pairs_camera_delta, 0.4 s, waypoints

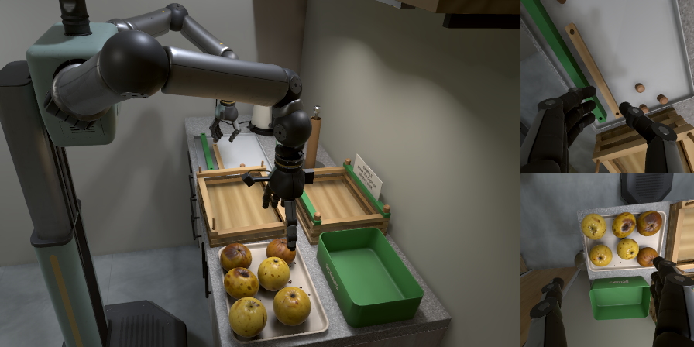R 51 108 896, -5 85 53, -21 -52 82, 126, tips 0 -75 145, 23 74 147, 0 74 147, -23 74 147. L -144 -150 1612, -11 84 54, 95 25 -20, 34, tips 0 27 145, 23 -25 147, 0 -25 147, -23 -25 146. Base. Camera 863, 5 -85 -53

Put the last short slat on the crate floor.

R: position x=+0 y=+0 z=+0 | L: position x=-33 y=+23 z=+80 rotation rx=+1.3 ry=-23.9 rz=-14.4 grip=+1 thumb thumb_x=+0 thumb_y=-1 thumb_z=+1 index index_x=+0 index_y=+0 index_z=+0 middle middle_x=+0 middle_y=+0 middle_z=+0 ring ring_x=+0 ring_y=+0 ring_z=+0 | base forward=+0 left=+0 turn_left=+0.0
